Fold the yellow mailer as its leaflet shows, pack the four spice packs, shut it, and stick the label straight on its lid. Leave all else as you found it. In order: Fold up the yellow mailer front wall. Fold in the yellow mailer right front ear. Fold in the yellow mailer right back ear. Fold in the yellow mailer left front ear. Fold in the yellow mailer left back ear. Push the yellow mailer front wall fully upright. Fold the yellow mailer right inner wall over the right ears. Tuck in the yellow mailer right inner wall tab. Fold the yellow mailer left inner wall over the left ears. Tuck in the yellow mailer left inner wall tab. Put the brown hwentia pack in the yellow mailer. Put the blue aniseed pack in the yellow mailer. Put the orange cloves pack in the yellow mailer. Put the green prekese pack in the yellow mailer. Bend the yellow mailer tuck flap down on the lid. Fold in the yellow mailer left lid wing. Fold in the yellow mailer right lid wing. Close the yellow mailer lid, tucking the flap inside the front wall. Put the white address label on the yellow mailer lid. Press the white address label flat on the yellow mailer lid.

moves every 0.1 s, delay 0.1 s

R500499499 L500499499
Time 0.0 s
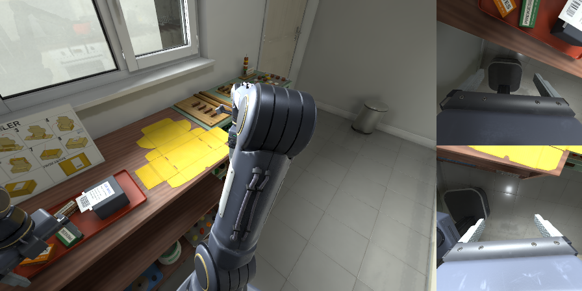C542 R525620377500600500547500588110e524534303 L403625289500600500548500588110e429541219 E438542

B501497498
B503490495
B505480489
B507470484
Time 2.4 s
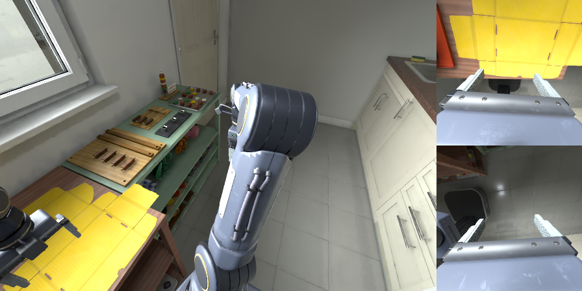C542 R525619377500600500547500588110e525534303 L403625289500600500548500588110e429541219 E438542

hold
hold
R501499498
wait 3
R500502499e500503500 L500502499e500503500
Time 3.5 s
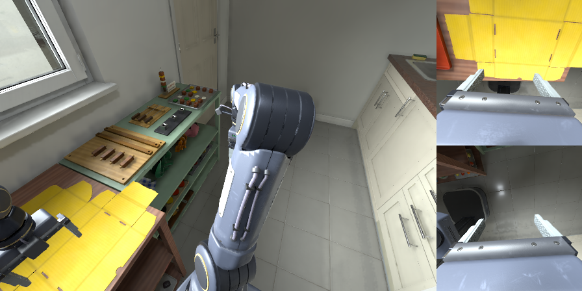C542 R525621377500600500547500588110e524533303 L403626289500600500548500588110e429540220 E438542

R501523498e500521501 L500523498e499522501
R500519499e500520500 L500519499e500520500
R500515499e501520499 L501515499e501519499
R501509499e501517498 L501509499e501516498
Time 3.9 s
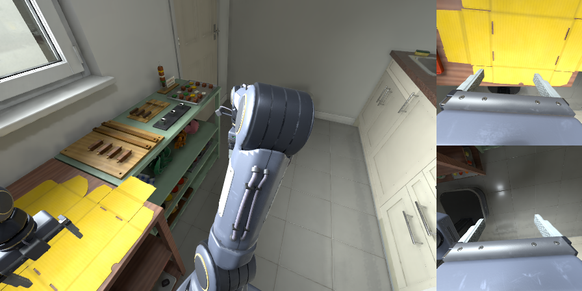C542 R525621377500600500547500588110e524533304 L403627289500600500548500588110e429540220 E438542

hold
L500499499
hold
hold
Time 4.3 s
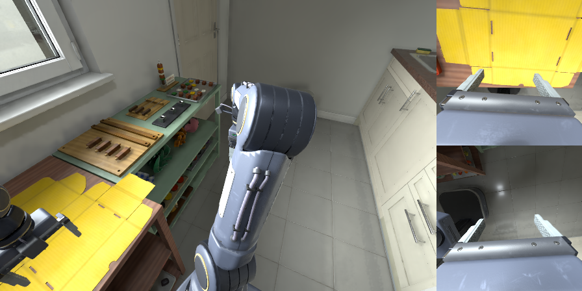C542 R525620377500600500547500588110e524534303 L403625289500600500548500588110e429541219 E438542

hold
E508501
E528502
E557504
E590507
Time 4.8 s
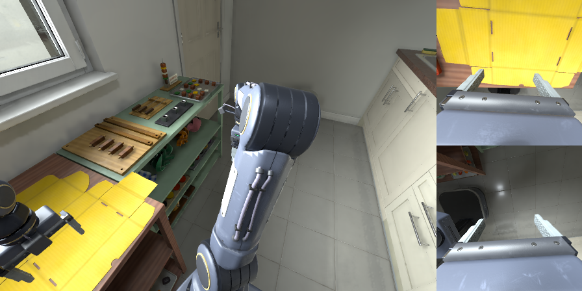C542 R530620376500600500550500586110e527534302 L405625292500600500551500586110e428541222 E440542

E618509
E640511
E653512
E657512
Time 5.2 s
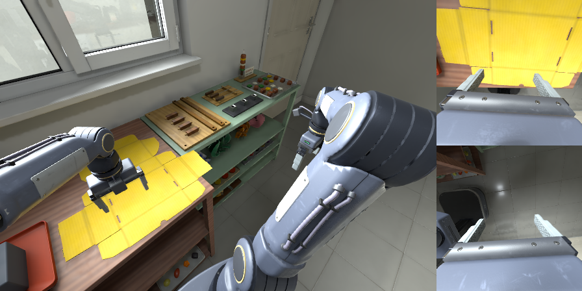C544 R592619351500600500583500556110e557534286 L443624329500600500583500556110e434540256 E466544

R499499499 E650512
E635511
E610509
E578506
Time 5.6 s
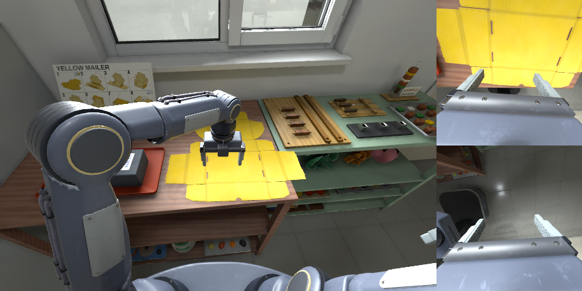C547 R651618264500600500599500488110e582532237 L524623346500600500599500487110e469539296 E507547

hold
hold
hold
hold
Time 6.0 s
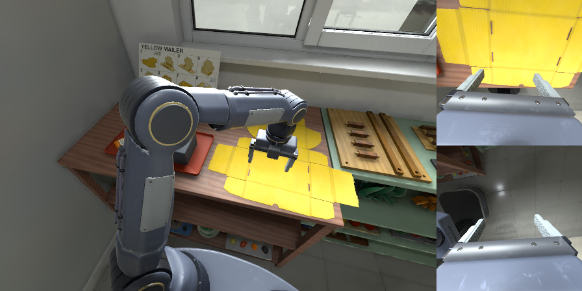C548 R655617234500600500595500468110e582532222 L548623339500600500595500468110e484539302 E518548

hold
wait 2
R477502514500492500460 L499501507
R454505530500484500460 L499502514
R444505537500481500460 L498503517
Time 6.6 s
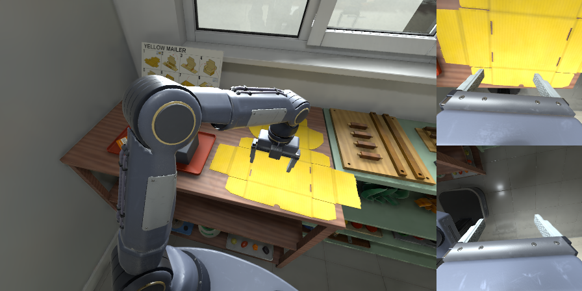C548 R649618238499600500597501475110e576532216 L548623341500600500595500467110e484540304 E518548

R446506536500481500500 L499504517
R447507535500481500460 L500503517
R445506536500481500460 L499503517500499501500
R446506535501482501460 L498503516
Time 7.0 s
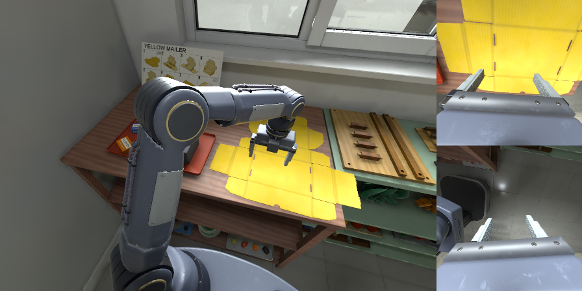C548 R629621251500600499600500500070e570532209 L548625348500600500594500467110e487542307 E518548

R446506536501481501460 L499504516
R446506536501481501460 L499504516
R446506536500481501460 L499505516501500500500
R445507537500481501470 L499506516
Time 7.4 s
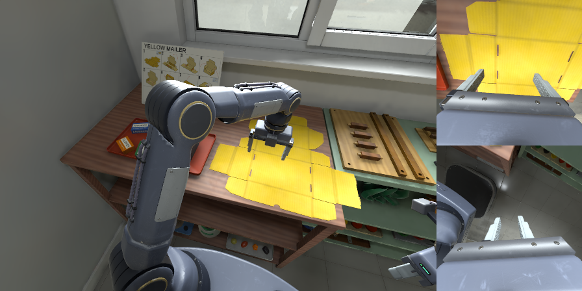C548 R606624267500600500596500528030e570534205 L548627355499600499595501468110e489545310 E518548

R446507536501481500500 L500508515
R446506536501481500500 L500510512500499500500
R445506537500481501500 L499511511
R446506538500481501500 L499514509
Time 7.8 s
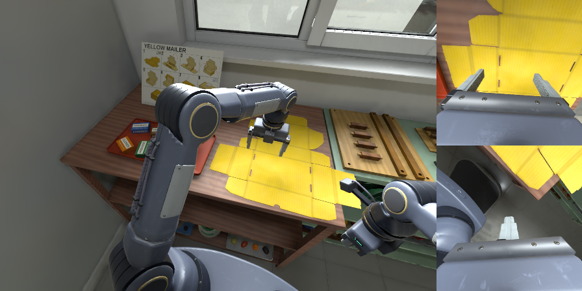C548 R581627285501600499582499557000e583533218 L549631362499600500595501469110e492549315 E518548

R446506537501482501500 L500515508
R445508537501481501500 L500516505
R448512536500482501500 L499516503
R458527531500487501500 L499516501
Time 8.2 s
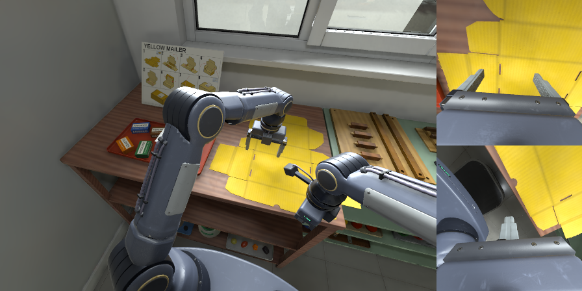C548 R558631300501600500564500577000e590534244 L549638365499600500595501469110e494552317 E518548

R471540525501491501500 L499516500
R484531514 L500513499
R495513505 L499510499
R499503501 L499508499
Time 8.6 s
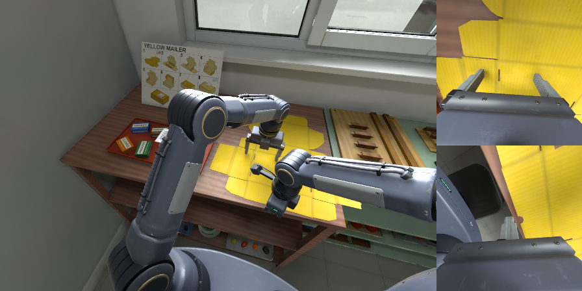C548 R548643309500600500554500584000e589538260 L549644365499600500595501469110e495554318 E518548

L499508499
R500502501 L499512499
L499515499
hold
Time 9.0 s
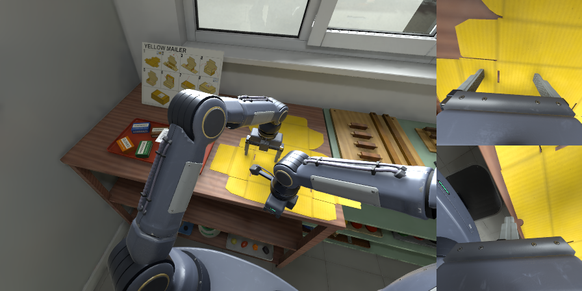C548 R548644310500600500555500584000e589539262 L549645366500600500595500469109e495554319 E518548

hold
R501505502 L499515499
R502509504
R503507507
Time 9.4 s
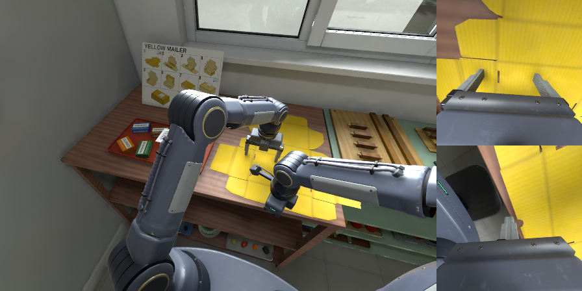C548 R548645310500600500555500584000e589539263 L549645366500600500595500469109e495555320 E518548

R504502509
hold
R502501505 L499515499500500502500
R502497505
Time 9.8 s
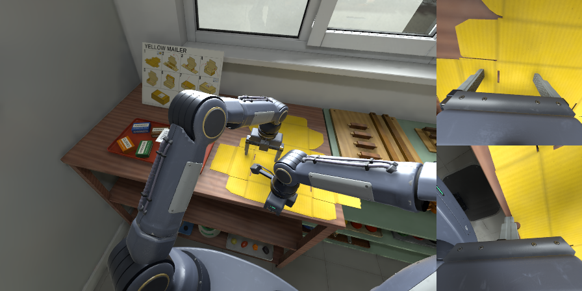C548 R549646312500600499554501584000e590540266 L549645367500600501595500469109e495555320 E518548

R502492505
R502485506501500500500
R502481508
R503479511
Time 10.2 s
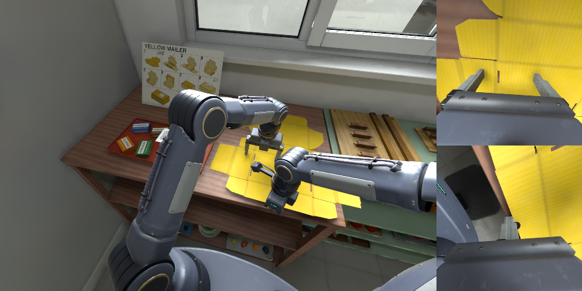C548 R549643312500600499554501584000e590540264 L549645367500600501595500469109e495554320 E518548

R503480511
R500492503
R497506493
R497516490
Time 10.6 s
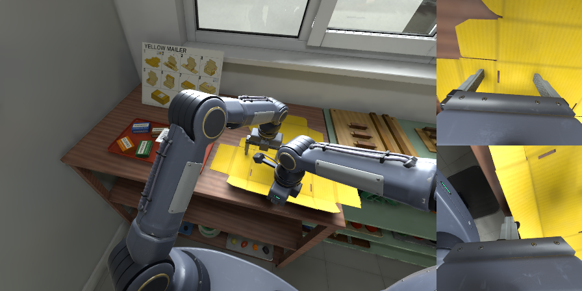C548 R550637314500600499554501584000e590539261 L549645366500600501595500469109e495554320 E518548

R498520492
R498515495
R499508498
R500502499
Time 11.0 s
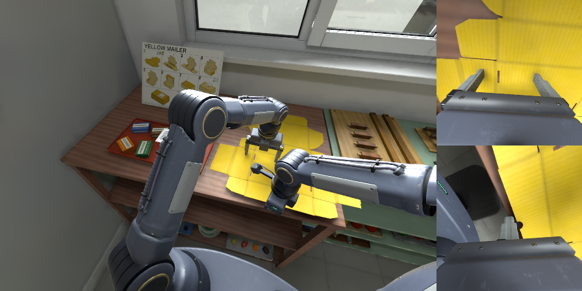C548 R549645310500600500554500584000e590539263 L549645366500600501595500469109e495554320 E518548

hold
hold
hold
R502502505
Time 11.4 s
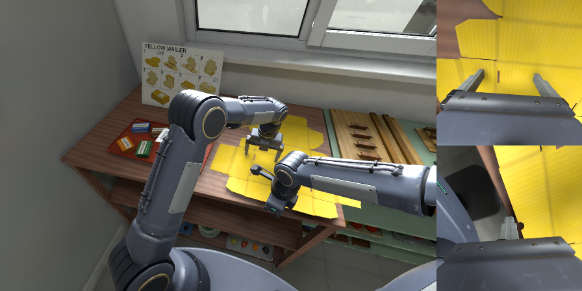C548 R549645310500600500554500584000e589539263 L549645366500600501595500469109e495554320 E518548

R504504509501500499500
R503498509506500498500
R502489508513501496500
R503482511519508496500
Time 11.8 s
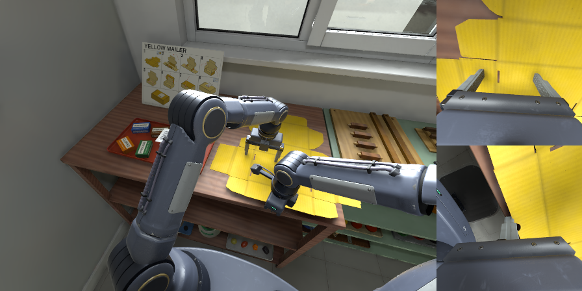C548 R550644313503600509554491583000e588538261 L549645367500600501595500469109e495555320 E518548

R503480515521517497500
R504479520520525501500
R506480523517529505500
R510484525512532508500
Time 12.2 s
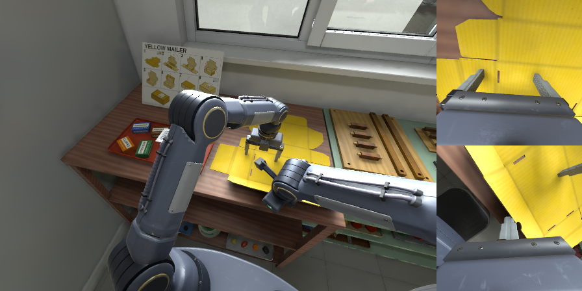C548 R551636318509595531574473562000e585534253 L549645367500600501595500470109e495555320 E518548

R516491523507534511500
R524497521505534512500
R533501519504534512500
R540504518504532512500
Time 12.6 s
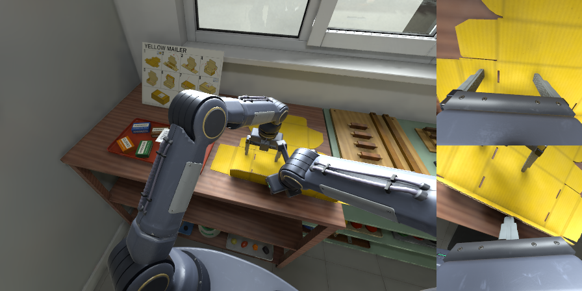C548 R558633327511593535597482517000e585534251 L549645366500600501595500470109e495554320 E518548

R544506516504531511500
R541509514504527509500
R532512512503520507500
R521511508501512504500e507505508
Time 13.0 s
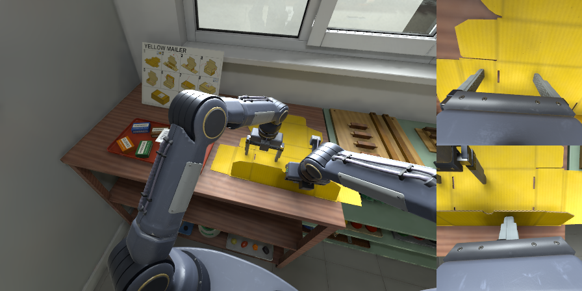C548 R575636334511593536596499473000e588535253 L549645367500600501595500470109e495555320 E518548

R511506501
R506496485500501499500
R505489470
R509492461
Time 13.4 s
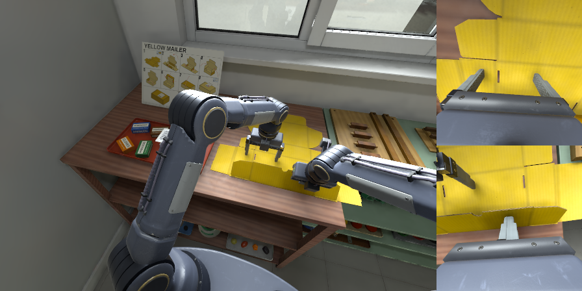C548 R577636330511593536595500470000e589535251 L549645366500600501595500470109e495554319 E518548

R516502461
R525511469
R532515478
R536518484
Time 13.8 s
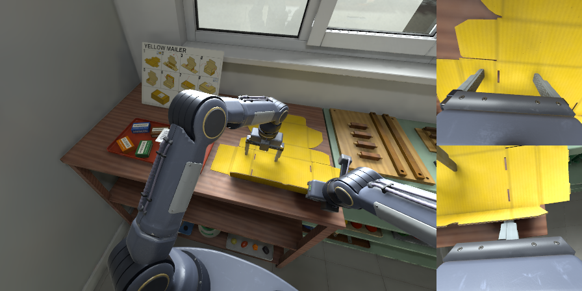C548 R588638315511593536595500470000e589533235 L549645367500600501595500470109e495554320 E518548

R535516492
R528508508
R518497524
R506491532
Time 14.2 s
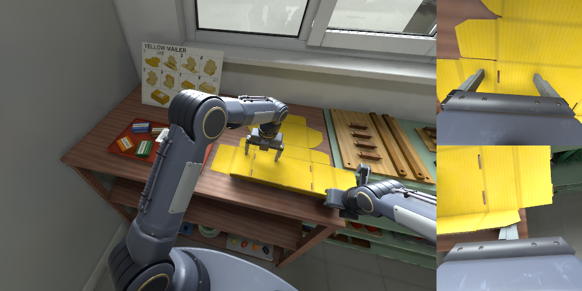C548 R599642315511593536595500470000e590534237 L549645367500600501595500470109e495554320 E518548

R497489532
R488489531
R481491528
R474495522
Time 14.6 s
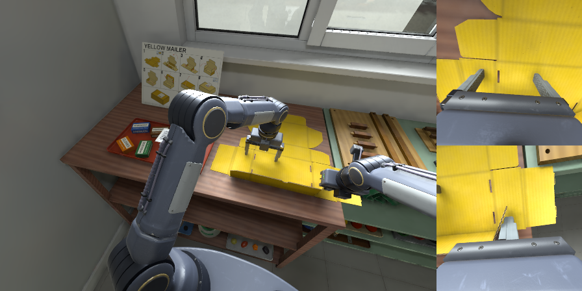C548 R596638330512593535595500470000e592536247 L549645366500600501595500470109e495554320 E518548

R469498515
R466501506
R467504499
R471506493
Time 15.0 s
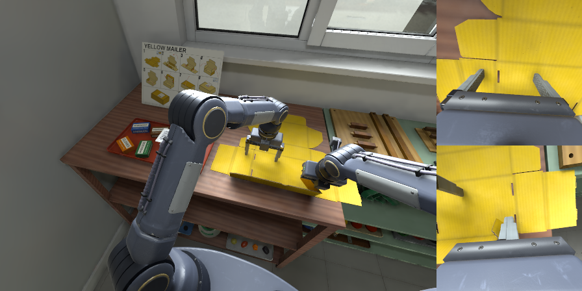C548 R584638334512593536595500470000e590536252 L549645366500600501595500470109e495554319 E518548

R478506490
R486504491
R497501497
R518493507499500501500
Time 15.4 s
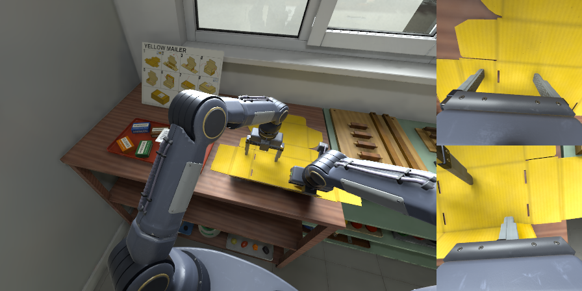C548 R576640331512593536595500470000e587535253 L549645366500600501595500470109e495554320 E518548

R538487516497500501500
R549487517493500502500
R550491516489500504500
R549496520486500504500
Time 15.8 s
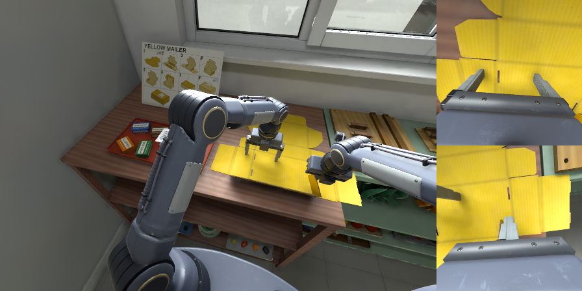C548 R595635337508596526595500469000e593538255 L549645366500600501595500470109e495554320 E518548

R545502526486500504500
R542507530486500504500
R541509532487500504500
R535516533490500503500
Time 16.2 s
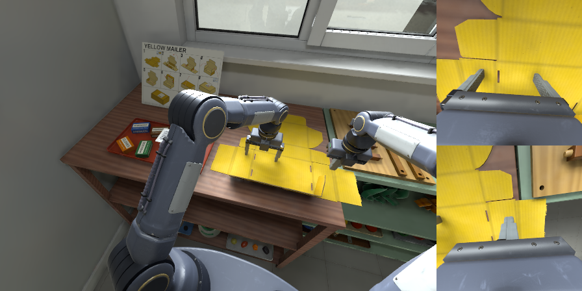C548 R611637347502600508595500470000e599546268 L549645366500600501595500470109e495554319 E518548

R526520531494500501500
R515515521
R507506510
hold
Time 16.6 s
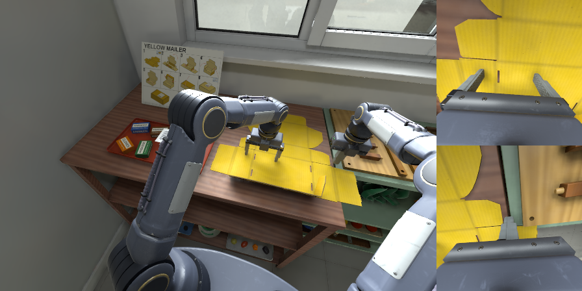C548 R621644358500600500595500470000e603562285 L549645366500600501595500470109e495554319 E518548

hold
R499499501
hold
R500500501
